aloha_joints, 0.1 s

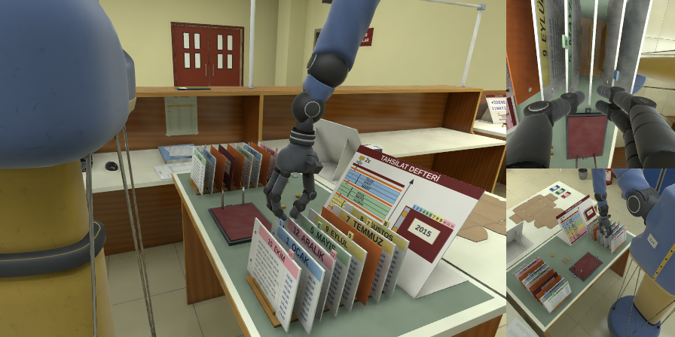R joints 10 115 -99 138 -5 -16 -18, 39 -564 970, -4 13 -99, -27 95 14, 18, tips 0 -21 177, 15 19 178, -15 20 178. Torso joints 923. Base. Camera -664 -379 1333, 94 -12 -33, -12 -99 3
[0.173, 2.006, -1.727, 2.400, -0.079, -0.277, -0.312, 0.12, 0.000, -0.021, 0.177, 0.015, 0.019, 0.178, -0.015, 0.020, 0.178, 0.923, 0.000, 0.000, 0.000]

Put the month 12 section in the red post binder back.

[0.175, 1.994, -1.743, 2.391, -0.055, -0.276, -0.335, 0.05, 0.000, -0.014, 0.177, 0.015, 0.015, 0.178, -0.015, 0.014, 0.178, 0.923, 0.000, 0.000, 0.000]
